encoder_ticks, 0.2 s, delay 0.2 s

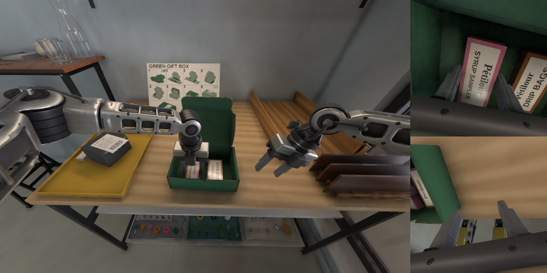R joints 90 66 -97 117 -81 67 -128, 388 -201 88, 2 34 -94, -6 -94 -34, 60. L joints 91 19 -107 92 90 -73 69, 438 44 24, 0 0 -100, -6 -100 0, 51. Torso joints 386. Base. Head 0 40. Camera 124 0 448, 76 0 -64, 0 -100 0
3072,2794,943,3383,1125,2814,596,60,3082,2263,825,3095,3072,1218,2837,51,386,0,0,2048,2048,2505

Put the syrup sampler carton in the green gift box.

3072,2794,943,3382,1125,2814,596,60,3075,2265,822,3094,3066,1225,2834,46,385,0,0,2048,2049,2504
